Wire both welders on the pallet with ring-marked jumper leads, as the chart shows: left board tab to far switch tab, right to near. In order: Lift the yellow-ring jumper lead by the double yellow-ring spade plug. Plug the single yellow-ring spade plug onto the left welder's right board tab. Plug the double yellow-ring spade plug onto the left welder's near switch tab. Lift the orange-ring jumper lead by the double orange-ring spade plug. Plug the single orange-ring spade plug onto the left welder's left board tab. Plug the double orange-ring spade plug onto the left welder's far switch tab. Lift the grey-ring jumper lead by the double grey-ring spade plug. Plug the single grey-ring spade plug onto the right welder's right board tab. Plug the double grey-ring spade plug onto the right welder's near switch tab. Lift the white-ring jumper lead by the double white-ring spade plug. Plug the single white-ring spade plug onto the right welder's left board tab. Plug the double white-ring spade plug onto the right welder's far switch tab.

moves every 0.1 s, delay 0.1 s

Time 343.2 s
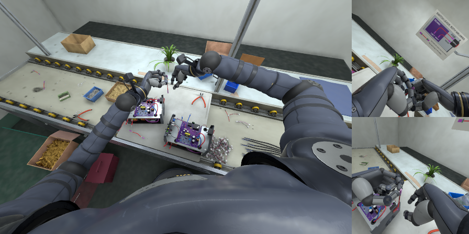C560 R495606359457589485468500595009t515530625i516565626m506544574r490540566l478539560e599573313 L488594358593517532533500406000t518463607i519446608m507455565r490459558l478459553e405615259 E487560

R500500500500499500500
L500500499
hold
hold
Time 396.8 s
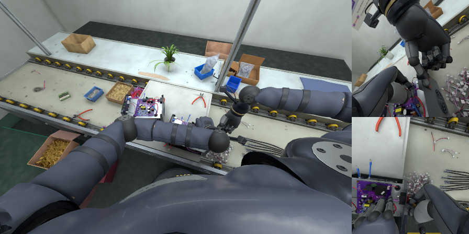C560 R546632305440555442543584534000t511543621i520550626m506544568r490542560l479540555e627556282 L532637310490599509493508401000t512457623i517449625m506455563r489457556l478458551e454594293 E487560

hold
Lt506475488
hold
hold
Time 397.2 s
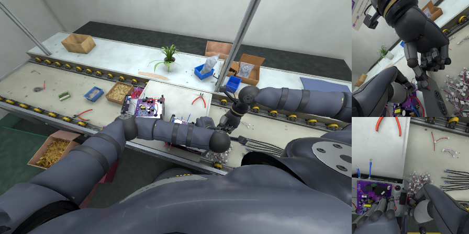C560 R545633305440555442543584534000t510543621i519550625m506544568r490542560l479540555e627556282 L532637310490599509493508401000t507451621i517451625m506455563r489457556l478458551e455593293 E487560

hold
R497500500 L501499498t510484493i505524488m500501501l500500501
R499500500 L500499500t509496499i502510495m500500502r501502503l501501504e498506497
L500499500t508509503i500496500m500503507r500501505l501502506e498509495
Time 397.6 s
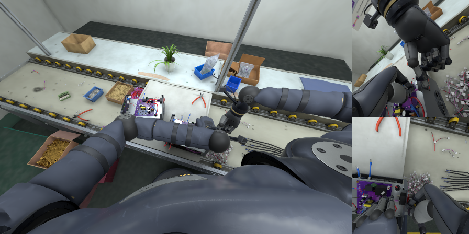C560 R545633305440554442543584534000t510542621i519549625m506544568r490542560l479540555e627556282 L532637311490599509492508401000t507452621i517451625m506455563r489457556l478458551e455593293 E487560

R499499500 L501498500500501499500t508512504i499492501m500501506r500502508l501502506e499508495
Ri500503501 L501498499499507500500t508513504i498490501m500500506e494508495
L501499499498514501500t509511503m500500506r500501504l500501503e489509495
R499500500 L500499500498517502500t508507501i499497500m500500502e487508496
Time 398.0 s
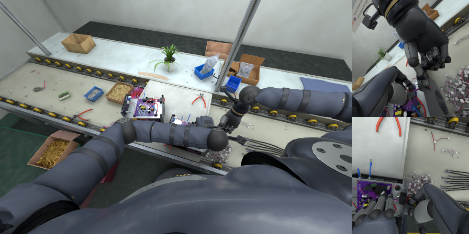C560 R546632305440554442543584534000t511543621i519550625m506544568r490542560l479540555e627556282 L532637311491599508488507401000t511462624i516444626m506456570r490460564l479461558e453596292 E487560

L500500500498517502500t506505500i500501500m500500502e486508496
L499500500498516501500t503503500i500501500e487509495
L499500500498516501500t501502500e487508495
Rt502501500 L499500500497517501500t499501501
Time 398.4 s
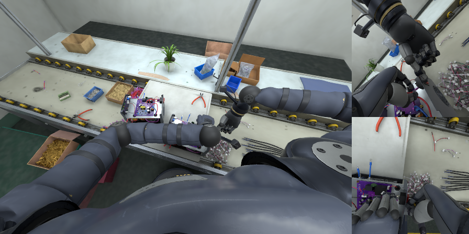C560 R545632305439554442542584534000t511543621i519551626m506544568r490542560l479540555e627556282 L532636311490599508461503408003t520467624i516442626m506456574r490460566l478461560e447600290 E487560

L499500500498516502500t497500501
Ri500500499 L499500501499509501500t496500501
Lt496500500
Rt502501500 Lt496501500
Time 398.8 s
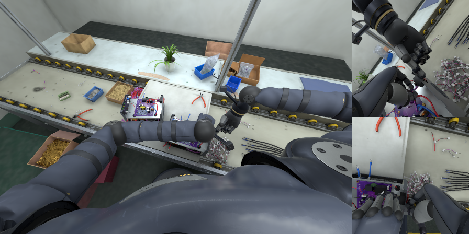C560 R545632305439554442542584534000t511543621i519550625m506544568r490542560l479540555e627556282 L532636311490599507445500417001t518466625i516442626m506456574r490460566l478461560e443599290 E487560

L499500500500500500500t497500500
Lt498499500i501504500
Li501505500
L499500500i500506500
L498500500t500496499i500503499
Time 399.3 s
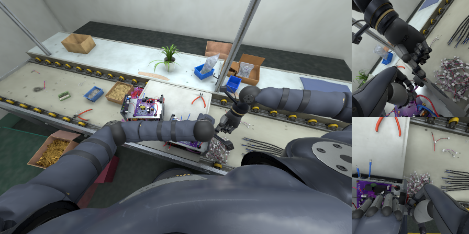C560 R545632305439554442542584534000t511542622i519549625m506544568r490542560l479540555e627556282 L532636311490599507445500417000t516465625i516445626m506456574r490460566l478461560e443599290 E487560

Ri500502501 L498500499t500489497i501508497m500500499r500499499l501499499
Rt502501500 Lt501483494i503514494m500500497r500500497l501500497
L499500498t501483494i503515494l501500497
Lt500489497i501510497m500500497r500500497l501500497
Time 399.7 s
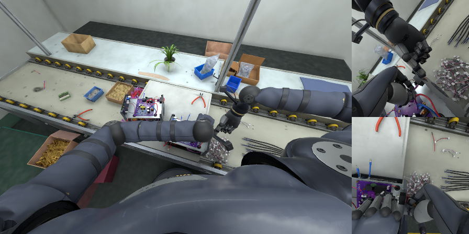C560 R545632305439554442542584534000t511543622i519550625m506544568r490542560l479540555e627556282 L532636311490599507445500417000t516463625i516447626m506456574r490460565l479461559e442599290 E487560

Lt500491498i500508497m500500497r500500497l501499497
Rt502501500 Lm500500497
Lt500491497i501509497m500500497r500500497l500500498
Lm500500497l500500498
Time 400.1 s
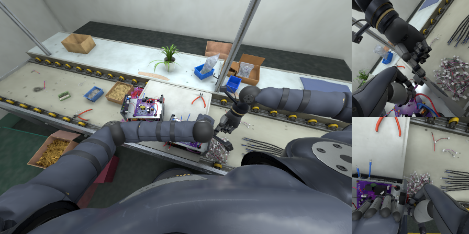C560 R545632305439554442542584534000t511543622i519551626m506544568r490542560l479540555e627556282 L532636310490599507445500417000t516461625i516446626m506456569r490460561l479460555e442599290 E487560

hold
Lt501489497i502512496m500500497r500499499l500499499
R499500500 Lt501484494i503516493m500499498r500499499l500499499
R498499501 L501500500t501483494i503517493m500499498r500499499
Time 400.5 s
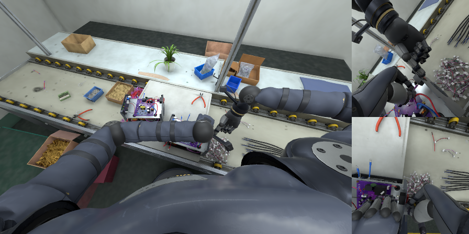C560 R545632305439554442542584534000t511543622i519551626m506544568r490542560l479540555e627556282 L532636310490599507445500417000t515461625i516446626m506456565r490460558l479460553e442599290 E487560

R497499501t502501500 L503500499i503517493r500499499l500499499
R496499501 L504500498m500500499r500499499
R496500501 L505500498t502482493i504519492l500499499
R495500502 L505500497t502478491i504523490r499499499
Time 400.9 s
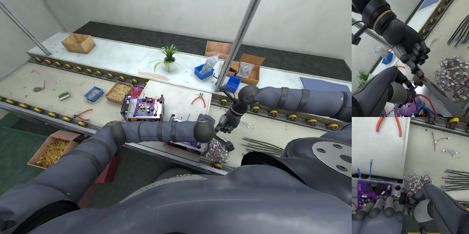C560 R545632305440555442543584534000t511543622i519552626m506544568r490542560l479540555e627556283 L532637310489599507445500417000t514461625i516446626m506455563r490458557l478459552e443599290 E487560

Rt502501500 L504500497t504475489i505525488
Lt505472487i506528486r500499499
Lt506469485i507531483
Lt506467483i507534481
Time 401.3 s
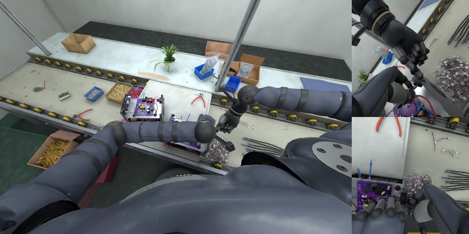C560 R545632306440555442543584534000t511543622i519551626m506544568r490542560l479540555e627557283 L533637310489599507445500416000t513460624i516446626m506455563r490458556l478458551e444599290 E487560

hold
L505500497
R495499501 L506500496
R494499502 L506499495
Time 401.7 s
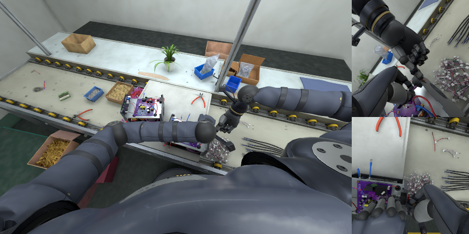C560 R545632306440555442543584534000t511543622i519551626m506544568r490542560l479540555e627557283 L533637310489599507445500416000t513460624i516447626m506455563r490457556l478458551e444599290 E487560

R494500502 L507499495
hold
hold
R496500501 L504499496t508470485i507531483
R497500501 L502499497t507475489i505527487
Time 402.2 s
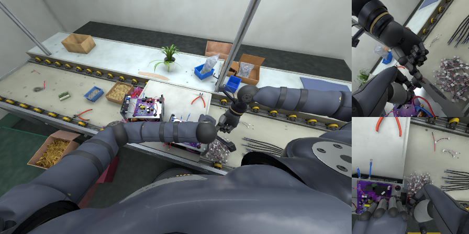C560 R544632306440555441543584534000t511543622i519552626m506544568r490542560l479540555e626557284 L533637310488599507446500416000t511460624i516446626m506455563r490457556l478458551e445600290 E487560

R498500500 L501499498t506478491i504523489
R499499500 L501499499t506481493i504521491
Lt505483494i503519492
R499500500 Lt504484494i502518493
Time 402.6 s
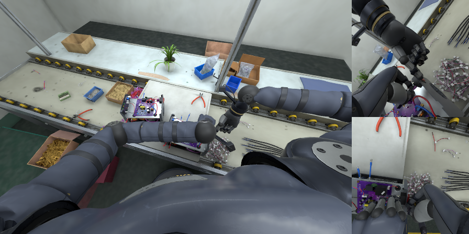C560 R545632305440555442543584534000t511543622i519552626m506544568r490542560l479540555e627556283 L533637310489599507445500416000t512460624i517446626m506455563r490457556l478458551e444600290 E487560

L502500499t504484495i503517494
Lt504485495i503516494
Lt504485495i502515494
R500500500 L501500499t503489496i500511495m500500502r500501502l500501501
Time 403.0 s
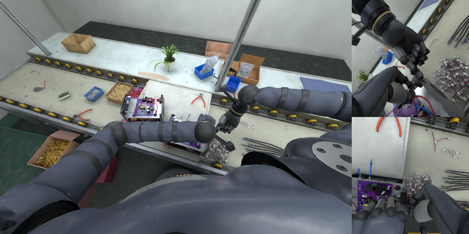C560 R545632305440555442543584534000t511543622i519552626m506544568r490542560l479540555e627556283 L533637310489599507445500416000t513461625i519446626m506455563r490457556l478458551e444600290 E487560

R501500500i500499500 L500500500t503497498i501502498m500501507r500501503l501501503
L499499501500497499500t502502500i499496500m500500507r500502508l501503506
L499498501500493499500t502502500i499496500m500500506r500501505l501502507
L499498502500488500500t501502500i499496500m500500502
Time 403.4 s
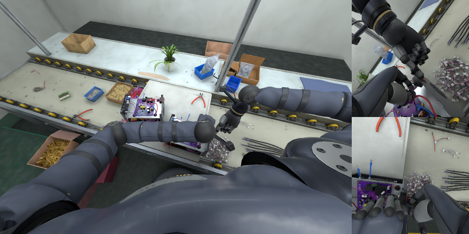C560 R545632305440554442542584534000t511543622i519552626m506544568r490542560l479540555e627556282 L533637310490599507445500416000t514463624i517446626m506456568r490459559l478459553e444600290 E487560

Rt502502500 L497498502500485500500t501501500i500498500m500500502r500500502l500500502
L495499502500484500500m500500502l500500501
L494500502500483500500r500500502
Rt502501500i500498499 L496501501500484500500t500499500r500500502
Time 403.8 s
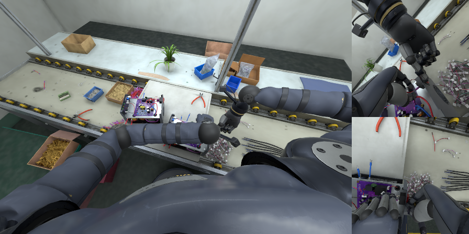C560 R545632305439554442542584534000t511544622i519552626m506544568r490542560l479540555e627556282 L532636311489599505462500407002t515465625i516442626m507456572r490460564l479461559e448602288 E487560

L497501501500487500500m500501501
L499501501500493500500
hold
L499501500501499500500
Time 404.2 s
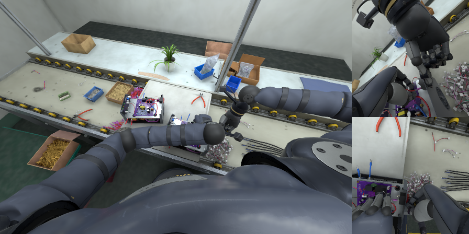C560 R545632305439554442542584534000t511544622i519552626m506544568r490542560l479540555e627556282 L530636312489599502483500401000t515464625i516442626m507457574r490460566l479461559e451604286 E487560

hold
hold
Lt500495500i501505500
L499500500
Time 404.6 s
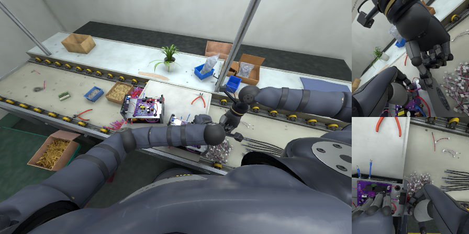C560 R545632305440554442542584534000t511544622i519552626m506544568r490542560l479540555e627556282 L530636312489599503484501401000t515464625i516442626m507457574r490460566l479461559e452604286 E487560

Lt500494500i501506500
L499500500t500499499i500506499
Li501507498
R500500500 L499501500t500494498i501505498
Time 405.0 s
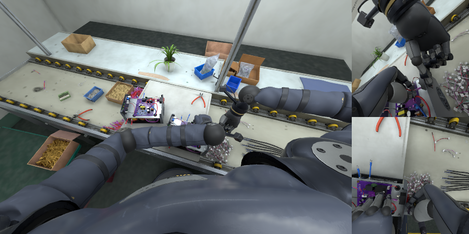C560 R545632305439554442542584534000t511544622i519552626m506544568r490542560l479540555e627556283 L530636312489599503484501401000t515462625i517446626m507457574r490460566l479461559e451604286 E487560

Lt500489497i501508497m500500498r500500498l500500499
Lt500485496i501511496m500500497r500500497l501500497
L500500499t500488497i501510497m500500497
Lm500500497r500500497l501499497
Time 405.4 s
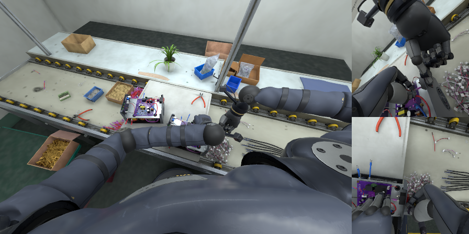C560 R545632305439554442542584534000t511544622i519552626m506544568r490542560l479540555e627556282 L530636312489599503484501401000t516461625i516447626m507457572r490460564l479461558e451604286 E487560

Lm500500497r500500497
Lm500500497l500500498
Lt500488496m500500497r500500497l500500498
Li502511496m500500497l500500498
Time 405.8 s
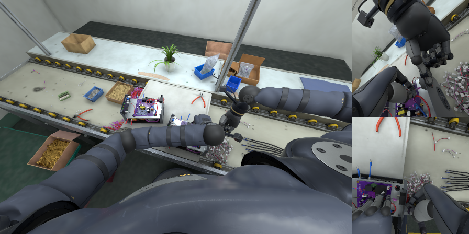C560 R545632305439554442542584534000t511544622i519552626m506544568r490542560l479540555e627556282 L530636311489599503484501401000t516461625i516447626m507457568r491460561l479460555e451604285 E487560

Lm500500497r499499497l500499498
L501500500i501510497m500499498e501497503
L502499499t500491497i501508497l500499499
Lm500499500r500499500l500499500
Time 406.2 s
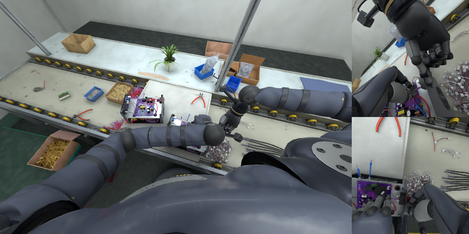C560 R545632305440554442542584534000t511544622i519552626m506544568r490542560l479540555e627556282 L530636311489599503484501401000t515461625i516447626m507456565r490459558l479460553e451604286 E487560

Ri500499500 Lt500492498i501507498m500500501r500499501l500500501
Lm500500502
Lr500500502l501501502
Ri500498499 Lm500500502
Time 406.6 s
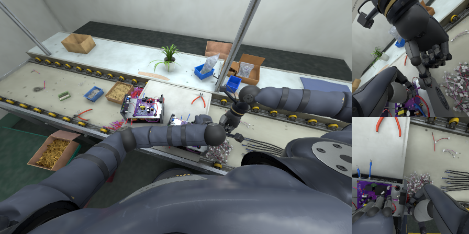C560 R545632305439554442542584534000t512544622i519553626m506544568r490542560l479540555e627556282 L530636311489599503484501401000t515461625i516447626m507456565r490458558l478459553e452603286 E487560

L500500501
L500499501t500495498i501503499m500501503r500500502l500500501
L500497501499501500500t500501499i500497500m500501505l500501503
L500495499494503501500t500505499i499491501m500500506r500500502l500501504
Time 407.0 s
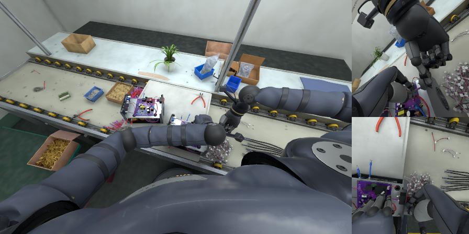C560 R545632305439554442542584534000t512544622i519553626m506544568r490542560l479540555e627556282 L530636311489599503484501401000t515462626i516447626m507456568r490459560l479460555e452603286 E487560

L499495496489505503500t499504499i498488501r500500502l500501504e502491507
L499496493487505504500i498489500r500500502l500500502e501485512
L499497494488505504500r500500502e501484512
L499497496492504502500i500500498r500500502e500490507
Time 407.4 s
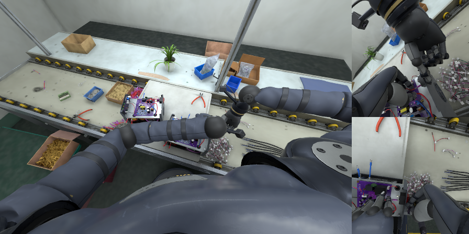C560 R545632305439554442542584534000t512544622i519553626m506544568r490542560l479540555e627556282 L530634309485598490478487403004t515466625i515440628m507456574r490459563l478461559e452599289 E487560

hold
Lr500501501
L500500500r500501501
hold
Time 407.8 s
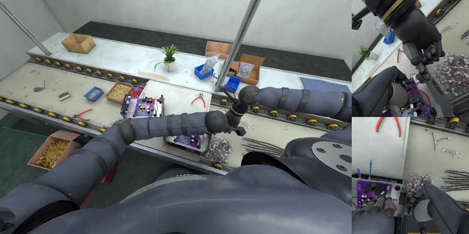C560 R545632305440554442542584534000t512544622i519553626m506544568r490542560l479540555e627556282 L530634308483597484475480405004t515467624i515439626m507456574r490459565l478461559e452597291 E487560

L499501500e499498502
L498502499e497495504
L497503499e496494505
L497504499e497495504
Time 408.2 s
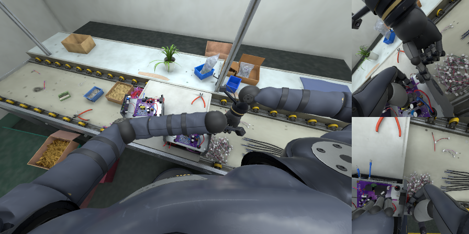C560 R545632305439554442542584534000t512544622i519553626m506544568r490542560l479540555e627556282 L529634308483597484475480405004t515467624i515439626m507456574r490460566l478461559e451596292 E487560

L498504500e498498502
R500499500 L500504499
R499499500 L502503499
L503501498
